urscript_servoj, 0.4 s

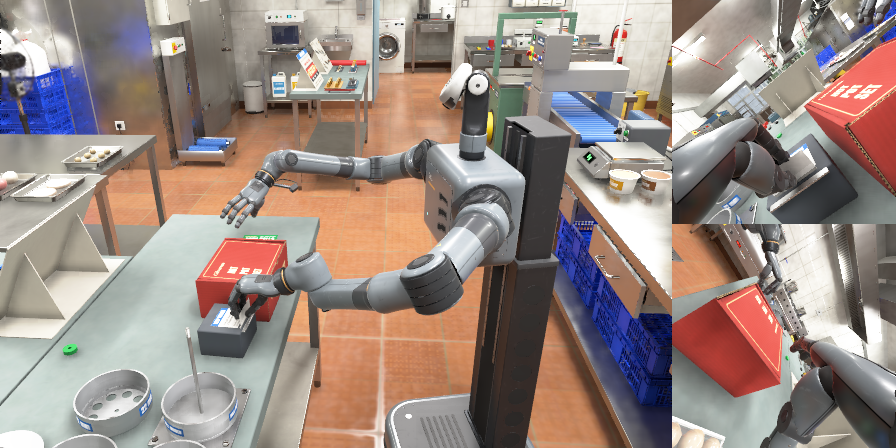R joints 24 62 -11 101 90 -53 -57, 652 -299 149, 51 6 -86, 34 90 27, 96, tips 17 -36 108, 32 130 106, 6 131 108, -20 130 104. L joints 68 69 -92 113 0 -40 100, 637 114 104, 41 -11 -91, -87 25 -42, 3, tips 17 -34 125, 24 -54 126, 6 -54 125, -13 -53 121. Torso joints 598. Base. Camera 527 1230 852, -10 -90 -43, -99 12 -2
servoj([0.4150, 1.0779, -0.1955, 1.7605, 1.5769, -0.9237, -0.9949]) # right
rq_move(0) # right
set_thumb([0.017, -0.036, 0.108]) # right
set_index([0.032, 0.130, 0.106]) # right
set_middle([0.006, 0.131, 0.108]) # right
set_ring([-0.020, 0.130, 0.104]) # right
servoj([1.1893, 1.2114, -1.6052, 1.9772, 0.0034, -0.6895, 1.7396]) # left
rq_move(247) # left
set_thumb([0.017, -0.034, 0.125]) # left
set_index([0.024, -0.054, 0.126]) # left
set_middle([0.006, -0.054, 0.125]) # left
set_ring([-0.013, -0.053, 0.121]) # left
set_torso([0.598])
set_base([0.000, 0.000, 0.0000])

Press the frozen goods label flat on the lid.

servoj([0.4172, 1.0762, -0.1970, 1.7568, 1.5774, -0.9244, -0.9968]) # right
set_thumb([0.017, -0.038, 0.106]) # right
set_index([0.032, 0.129, 0.107]) # right
set_middle([0.006, 0.131, 0.107]) # right
set_ring([-0.020, 0.131, 0.104]) # right
servoj([1.1883, 1.2076, -1.6050, 1.9710, 0.0019, -0.6877, 1.7403]) # left
rq_move(255) # left
set_thumb([0.019, -0.054, 0.117]) # left
set_index([0.023, -0.042, 0.122]) # left
set_middle([0.006, -0.052, 0.123]) # left
set_ring([-0.012, -0.047, 0.121]) # left
set_base([0.000, 0.000, -0.0001])
